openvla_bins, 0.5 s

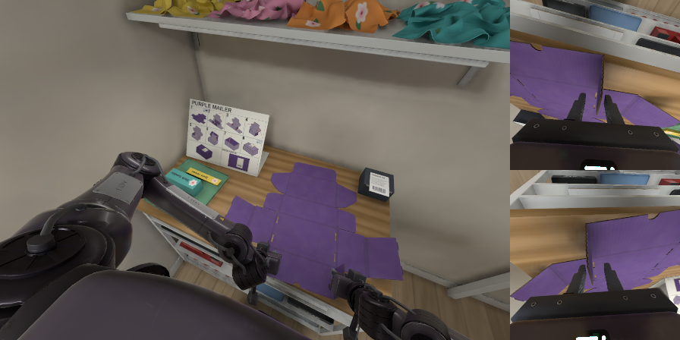R 268 331 594, 8 15 99, -95 -30 12, 33. L 43 279 643, 26 20 94, -94 -16 30, 34. Base. Camera 725, 0 -67 -74

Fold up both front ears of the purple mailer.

131 142 140 133 133 125 42 125 140 141 136 125 128 41 128 128 128
